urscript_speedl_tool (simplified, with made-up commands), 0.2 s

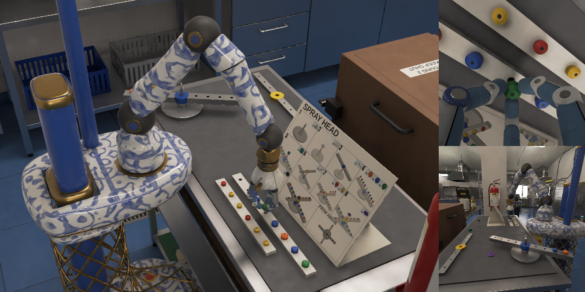R 135 1152 1206, 1 100 0, -50 1 86, 16, tips 0 -15 147, 15 8 147, -14 8 147. Base. Camera 1206, 0 61 79, 100 0 0

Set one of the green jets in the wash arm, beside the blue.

speedl(in_tool([-0.001, -0.001, -0.097, 0.00, 0.00, 0.00]), a=5)
rq_move(253)
set_thumb([0.000, 0.000, 0.000])
set_index([0.000, 0.000, 0.000])
set_middle([0.000, 0.000, 0.000])
set_base([0.000, 0.000, 0.00])
